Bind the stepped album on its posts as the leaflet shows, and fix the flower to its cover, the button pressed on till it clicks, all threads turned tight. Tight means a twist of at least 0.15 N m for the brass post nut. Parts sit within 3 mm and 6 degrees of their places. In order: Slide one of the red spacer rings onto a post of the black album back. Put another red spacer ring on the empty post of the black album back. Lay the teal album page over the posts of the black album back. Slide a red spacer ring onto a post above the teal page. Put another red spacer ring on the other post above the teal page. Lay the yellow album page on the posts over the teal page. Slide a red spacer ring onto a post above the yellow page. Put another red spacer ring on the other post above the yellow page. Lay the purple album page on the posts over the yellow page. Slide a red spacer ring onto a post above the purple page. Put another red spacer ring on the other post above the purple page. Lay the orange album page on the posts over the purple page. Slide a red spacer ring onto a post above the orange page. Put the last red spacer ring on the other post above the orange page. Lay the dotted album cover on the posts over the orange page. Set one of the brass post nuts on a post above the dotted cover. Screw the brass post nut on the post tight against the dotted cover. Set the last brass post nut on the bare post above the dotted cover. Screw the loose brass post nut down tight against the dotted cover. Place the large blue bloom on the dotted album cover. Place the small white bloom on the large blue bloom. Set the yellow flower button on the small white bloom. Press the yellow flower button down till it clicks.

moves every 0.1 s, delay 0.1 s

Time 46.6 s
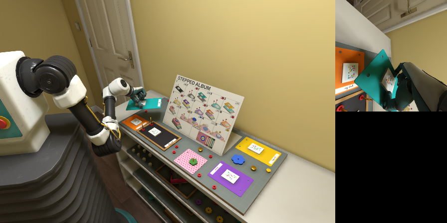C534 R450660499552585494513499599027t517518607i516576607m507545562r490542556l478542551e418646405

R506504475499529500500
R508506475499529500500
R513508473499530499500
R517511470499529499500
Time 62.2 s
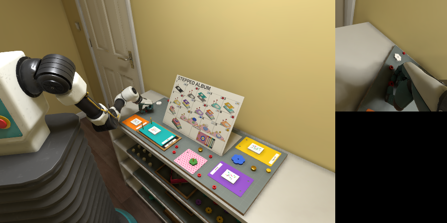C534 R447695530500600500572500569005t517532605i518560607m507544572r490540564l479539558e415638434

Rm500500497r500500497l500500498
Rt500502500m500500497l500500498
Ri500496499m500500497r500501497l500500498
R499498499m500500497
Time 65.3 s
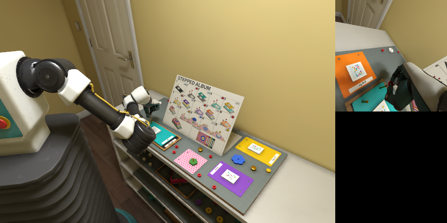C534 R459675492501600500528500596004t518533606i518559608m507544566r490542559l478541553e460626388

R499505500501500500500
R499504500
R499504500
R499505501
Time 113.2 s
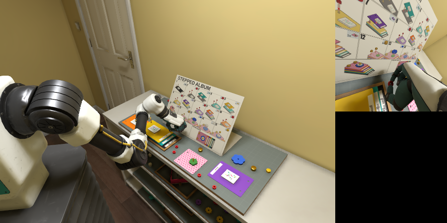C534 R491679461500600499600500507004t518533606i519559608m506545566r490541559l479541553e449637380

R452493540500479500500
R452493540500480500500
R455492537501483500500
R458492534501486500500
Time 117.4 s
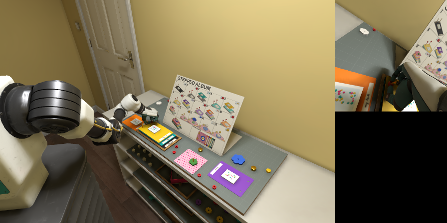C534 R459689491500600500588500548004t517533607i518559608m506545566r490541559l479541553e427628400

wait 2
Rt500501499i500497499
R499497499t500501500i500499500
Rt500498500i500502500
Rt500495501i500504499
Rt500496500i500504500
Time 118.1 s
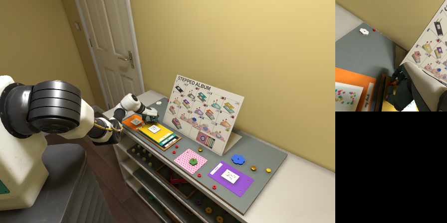C534 R459689491500600500588500548005t517532607i518560608m506545566r490541559l479541553e427628400

Ri499504500m500500501r500500501l500500501
Rm500499505r500499504l500498503
R499494499m500500506r500499504
R499487499t501501499m500500505r500499504l501499503
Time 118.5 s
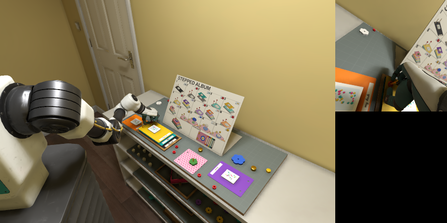C534 R459689491500600500588500548011t517528607i518565608m506544567r490541560l478540554e427628400

R499480499m500500504l501499502
R499474498m500500502r500500502l500500502
R502475495m500500502r500500502l500500502
R506482490
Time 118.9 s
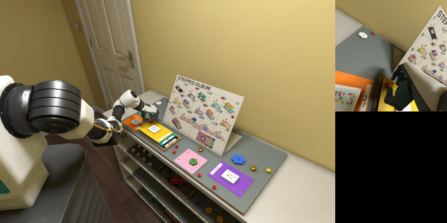C534 R459682491501600500588499548011t518529606i517565608m506544573r490540564l479539558e427629399

R513491482
R520496473
R528500462
R534504454
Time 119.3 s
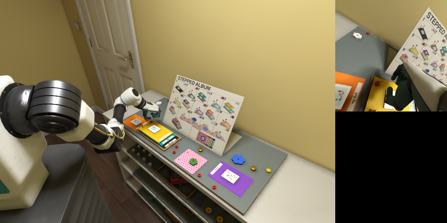C534 R463678484500600500588499548010t518529606i517565608m506544574r490540566l479539559e431634392

R537506450
R538506448
R536505450500501501500
R534505453
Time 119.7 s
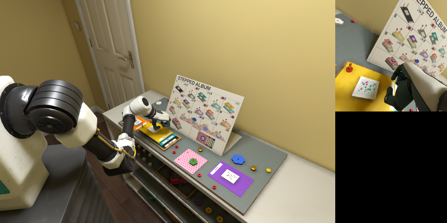C534 R478680464500600500588499548010t518529606i517565608m506544574r490540566l479539559e444642372

R530505459499500500500
R525504466
R519502474
R513501482
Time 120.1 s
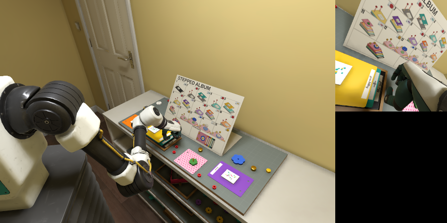C534 R491683444500600500588500548010t518529606i517565608m506544574r490540566l479539559e463640351

R507500489
hold
R500499499
hold
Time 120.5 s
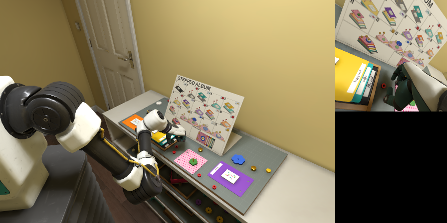C534 R494684440500600500588500547010t518529606i517565608m506544574r490540566l479539559e466639347

hold
hold
R499504501
R499511502
R499517502
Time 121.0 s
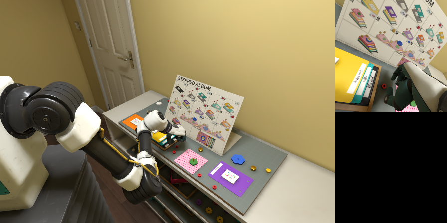C534 R494685440500600500588500547010t518529606i517565608m506544574r490540566l479539559e465639348

R500520502
R499517501
R499512500
R499508500
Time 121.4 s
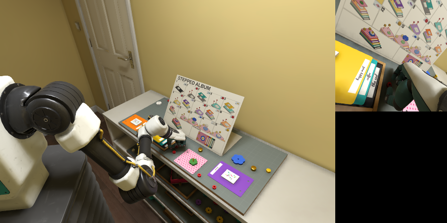C534 R494693441500600500588500547010t518529606i517565608m506544574r490540566l479539559e462640349

R499506500
hold
hold
Rt500505500i501496500
hold
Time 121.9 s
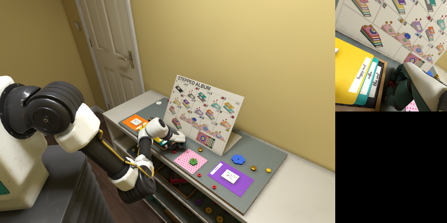C534 R494695441500600500588500547010t518529606i518565607m506544574r490540566l479539559e461641349

Ri501495500
Ri500496500
Rt500497500i499500500
Rt500499499i500498499m500500499r500500499l500500499
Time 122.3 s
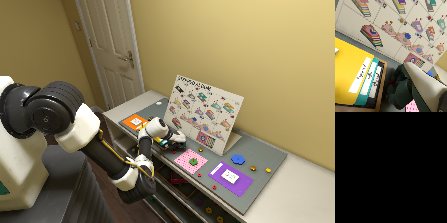C534 R494695441500600500588500547004t518533606i518562608m506544574r490540566l479539559e461641349

Rt500501499m500500497r500500497l501500497
Rt500503499i500497499
Rm500500497r500500497l501501497
Ri500497499m500500497r500500497
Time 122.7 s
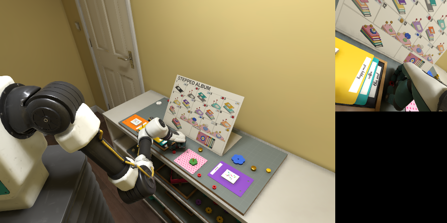C534 R494695441500600500588500547005t517533606i518561607m506544572r490540563l479539557e461641349

Rm500500497l500501498
Rt500502499m500500497r500501498
Rm500500497r499501498l500501498
Rm500500497
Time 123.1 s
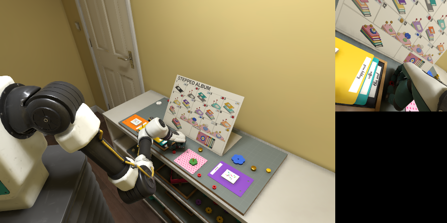C534 R494695441500600500588500547004t517533606i518560607m506544568r491540560l479540554e461641349

Rt501502499i501497499r499501498
hold
hold
hold
R499491500
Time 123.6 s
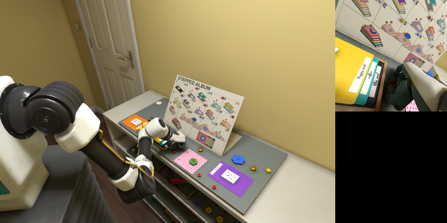C534 R494695441500600500588500547003t518534605i519560607m506544565r490541558l479541553e461641349

R498483501500499500500
R492477506500495500500
R483475513500490500500
R470476523500483500500
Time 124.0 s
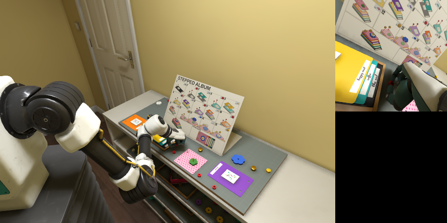C534 R493690442500600500587500550003t518534605i519560607m506544565r490541558l479541553e462640349

R460480530500476500500
R455485534500472500500
R455488535501470500500
R456490534501469500500
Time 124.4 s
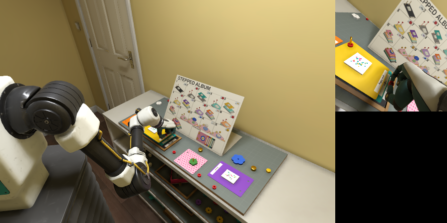C534 R479682454500600500567500574003t518534605i519560607m506544565r490541558l479541553e455643356

R456490533500469500500
R456490533500470500500
R458489532500473500500
R463490527501478500500
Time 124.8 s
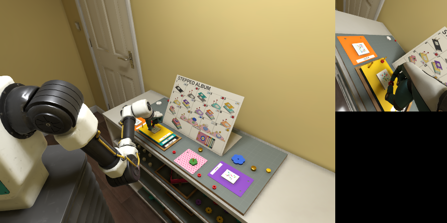C534 R461678469500600500530500596003t518534605i519560607m506544565r490541558l479541553e445643367

R469491523501484500500
R477493516500489500500
R485494510500494500500
R492496505
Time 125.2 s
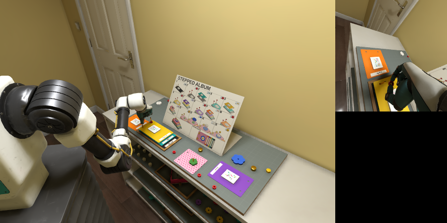C534 R449675480500600500505500600003t518534605i519560607m506544565r490541558l479541553e438641378

hold
hold
hold
hold
R499499499500499500500
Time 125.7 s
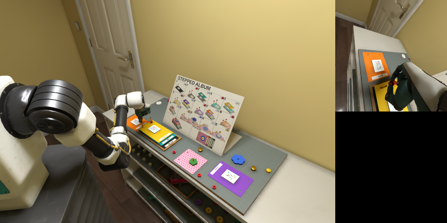C534 R447675481500600500503500600003t518534605i519560607m506544565r490541558l479541553e437640379

R499500498
R499502498
R499504498
R499505499
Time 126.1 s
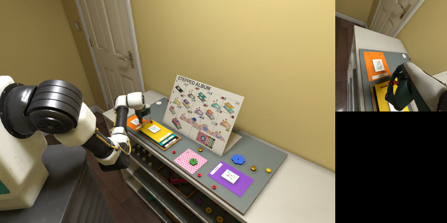C534 R447676481500600500502500600003t518534605i519560607m506544565r490541558l479541553e437640379

R500504499
R499504498
R499504498
R499504499
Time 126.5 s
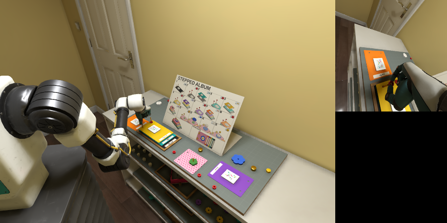C534 R447679480500600500502500600003t518534605i519560607m506544565r490541558l479541553e437641378

R499503500
R499504499
R499504499
R499504499
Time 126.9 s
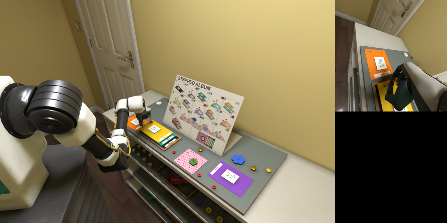C534 R447681481500600500502500600003t518534605i519560607m506544565r490541558l479541553e437641378

R499503499
R499504499
R499504499
R499504500
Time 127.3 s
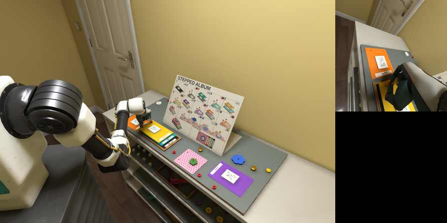C534 R447683480500600500502500600003t518534605i519560607m506544565r490541558l479541553e437641378

R500504500
R500504499
R499504499
R499504499
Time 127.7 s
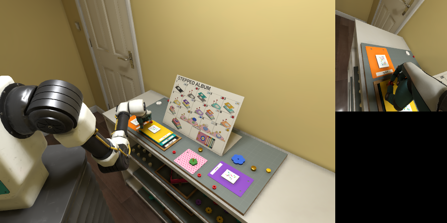C534 R447685481500600500502500600003t518534605i519560607m506544565r490541558l479541553e437641378

R499503499
R499503499
R499504499
R499504499
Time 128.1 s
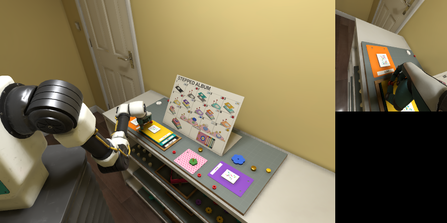C534 R447688481500600500502500600003t518534605i519560607m506544565r490541558l479541553e436641378

R499504499
R499504499
hold
R499498499
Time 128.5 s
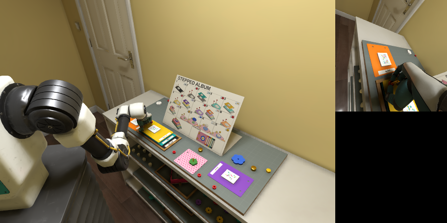C534 R447689481500600500502500600003t518534606i519560607m506544565r490541558l479541553e436641378

hold
hold
hold
hold
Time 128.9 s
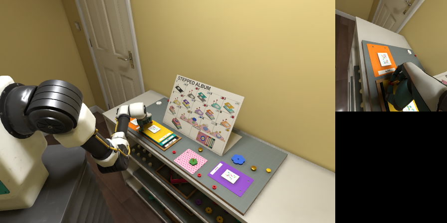C534 R447689481500600500502500600003t518534606i519560607m506544565r490541558l479541553e436641378

hold
R500498499t500502500
Rt500501500i500499500
Rt500499500i500501500
Rt500496501i500503500
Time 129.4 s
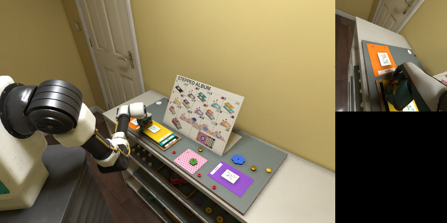C534 R447689481500600500502500600004t518533606i519560607m506544565r490541558l479541553e436641378

Rt500496500i500503500
hold
Ri499502500m500499504r500500502l500499502
R499494499m500500506r500500504l501498503
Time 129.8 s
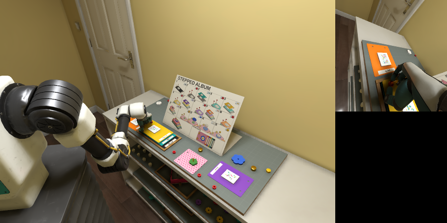C534 R447689481500600500502500600009t518529606i519563607m506544565r490541558l479541553e436641377

R499487499m500500506r500499503l501498503
R500477498500498500500m500500505r500500502l501498503
R502468497500495500500r500500502l500500502
R508465490500489500500r500501503l500500502
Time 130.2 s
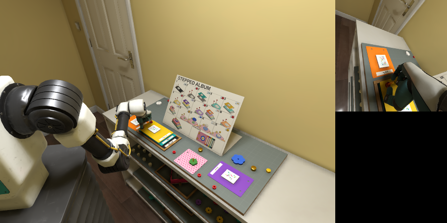C534 R447683480500600500500500600010t518529606i518564607m506543573r490541562l479538557e437641377

R518466479500481500500m500500501r500500502
R525472470500474501500r500500502l500500502
R529478466500471501500
R528484465500470500500r500499501
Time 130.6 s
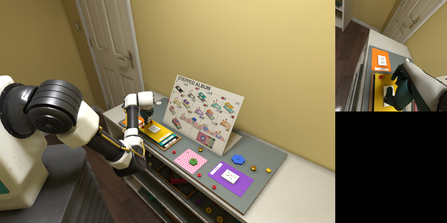C534 R456670469500600500467500594010t518529606i518564607m506543574r490541565l478539559e459638370

R527488466500469500500r500499501
R525491468499469501500
R525493470499469501500
R525495471500469501500
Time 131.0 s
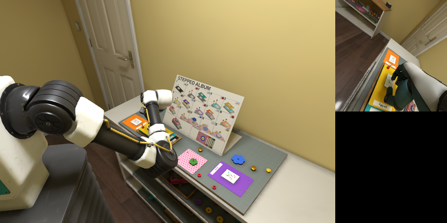C534 R466667457500600500433500575010t518529606i518564607m506543574r490540566l478539560e479628362

R525496471500470501500
R525497471499469500500
R524498472499470500500
R524500472500470500500
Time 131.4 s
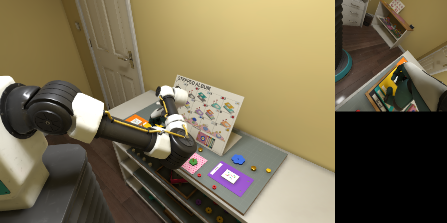C534 R477666444500600500406500534010t518529606i518564607m506543574r490540566l478539560e495613359

R525501471500469500500
R526502470499469500500
R526503470499470500500
R526504470499470500500
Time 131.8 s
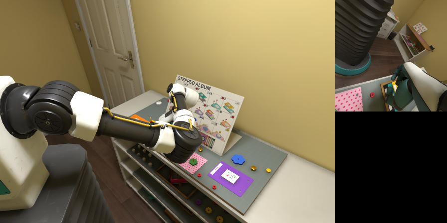C534 R486667433500600500400500496010t518529606i518564607m506543574r490540566l478539560e497609359

R527507468499469500500
R527510468499470500500
R526513468499473500500
R524517470500476499500
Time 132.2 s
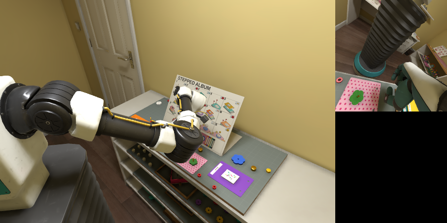C534 R496671420499600500411499455010t518529606i518564607m506543574r490540566l478539560e498608359

R520520475500479499500
R513520483500484499500
R506517491499490500500
R502512497499494499500
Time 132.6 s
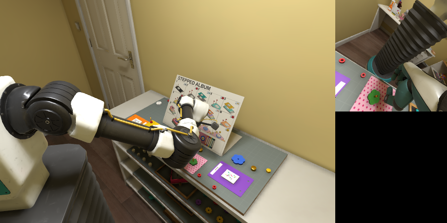C534 R504679410500600500426500433010t518529606i518564607m506543574r490540566l478539560e496611357

hold
hold
hold
hold
B499499500
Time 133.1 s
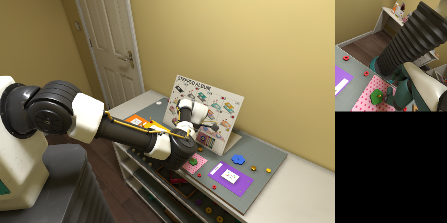C534 R504682410500600499428500430010t518529606i518564607m506543574r490540566l478539560e493615358

B497495500
B494489500
R500499498 B492483500
B489478500
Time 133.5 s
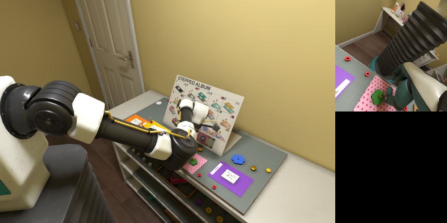C534 R507681409501600499428500430010t518529606i518564607m506543574r490540566l478539560e497615356

B486473500
B484470500
B483467500
B483466500
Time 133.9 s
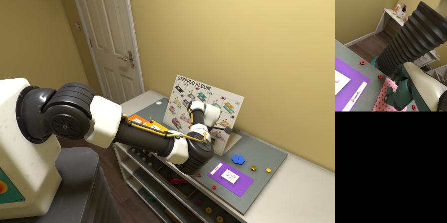C534 R518682404500600499428500430010t518529606i518564607m506543574r490540566l478539560e507615352

B482465501
B482466501
B484468500
B485471500
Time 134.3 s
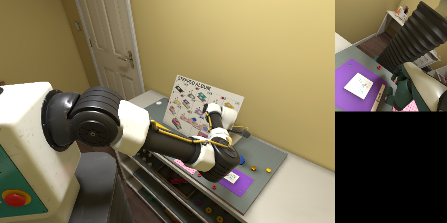C534 R533682397500600499429500430010t518529606i518564607m506543574r490540566l478539560e522615345

B487474500
R497498501500500500500 B488478500
B491484500
B494489500
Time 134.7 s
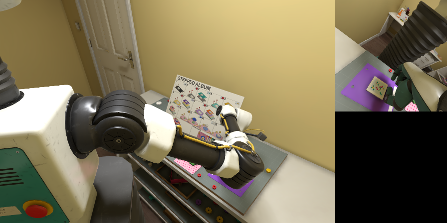C534 R545682392500600500429500430010t518529606i518564607m506543574r490540566l478539560e534615340

hold
hold
hold
R499498500
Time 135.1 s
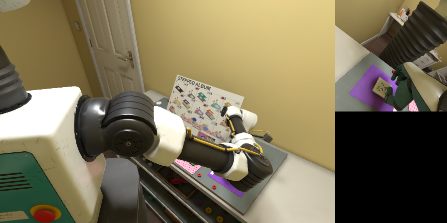C534 R548682390500600499429500430010t518529606i518564607m506543574r490540566l478539560e537615339

hold
hold
hold
hold
